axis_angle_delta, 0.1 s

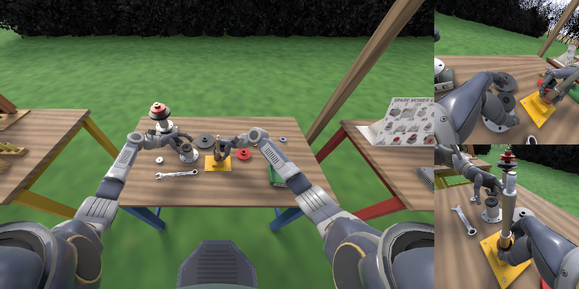R 538 -3 867, -32 42 -85, 80 60 0, 21, tips 15 21 124, 15 70 125, 7 45 63, -10 43 56, -22 42 51. L 587 158 886, -22 -79 -57, -96 27 0, 81, tips 15 1 124, 24 -94 125, 6 -95 125, -10 -41 66, -22 -39 59. Base. Head 0 50. Camera 112 1 1473, 64 0 -77, 0 -100 0

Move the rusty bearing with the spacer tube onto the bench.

right position: 0.0 0.0 0.3; rotation: 0.64 0.08 -0.77 0.1; gripper: 0.6; thumb: 0.2 2.7 -0.8; index: 0.3 -2.7 -0.9; middle: 0.0 -0.1 0.1; ring: 0.0 -0.1 0.0; little: 0.0 0.0 0.0
left position: 0.0 0.0 0.0; gripper: 8.1; thumb: 0.0 0.1 0.0; index: 0.0 0.0 0.0; middle: 0.1 0.0 0.0; ring: 0.0 0.0 -0.1; little: 0.0 0.0 0.0
base: 0.0 0.0 0.0
